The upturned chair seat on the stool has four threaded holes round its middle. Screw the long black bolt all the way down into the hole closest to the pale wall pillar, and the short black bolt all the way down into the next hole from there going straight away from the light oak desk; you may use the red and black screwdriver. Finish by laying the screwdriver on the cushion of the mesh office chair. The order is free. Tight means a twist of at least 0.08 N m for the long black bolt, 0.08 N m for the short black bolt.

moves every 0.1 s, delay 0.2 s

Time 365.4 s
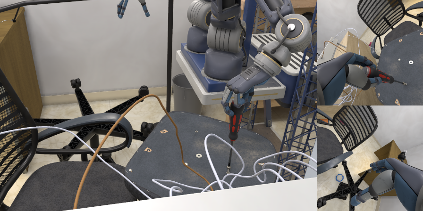C531 R478583554500600500402500482081t513490603i518589604m503590605r489590602e562506608 L549604421496600498600504509021t514480604i521447605m506445605r492464547e547522487

L502500501501558500500
L501500501500558500500
L501500501500553500500
L501499500500533500500
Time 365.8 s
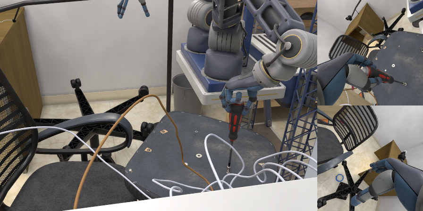C531 R478583554500600500402500482081t513490603i518589604m503590605r489590602e562506608 L549604422496600502571504429021t514480604i521447605m506445605r492464547e547533474

L500498500500508500500
L500498501500478500500
L500498501500454500500
L501498500500443500500e510476522
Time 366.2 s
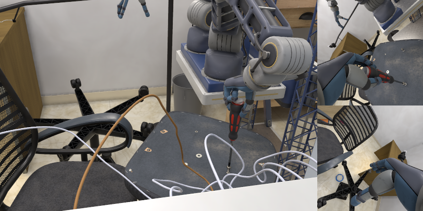C531 R478583554500600500402500482081t513490603i518589604m503590605r489590602e562506608 L549604422497600503559504419021t513480604i521447605m506445605r492464547e546535472

L500498500500441501500
L500498500499442501500
L500498500500443500500
L500498500500442500500
